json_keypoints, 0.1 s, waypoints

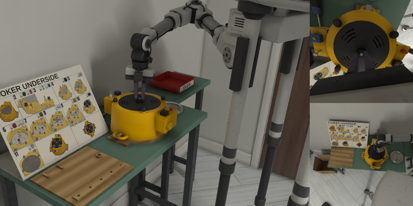R 522 248 917, 0 0 -100, -77 -64 0, 17. Base. Camera -462 1044 1447, 68 -61 -41, -65 -76 4
{"arm": {"points": [522.1, 248.4, 1036.7, 536.1, 259.9, 916.7, 507.9, 236.5, 916.8]}, "base": [0.0, 0.0, 0.000]}

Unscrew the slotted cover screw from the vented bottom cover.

{"arm": {"points": [522.1, 248.5, 1032.6, 529.9, 254.9, 912.6, 514.5, 242.0, 912.6]}, "base": [0.2, 0.5, 0.000]}
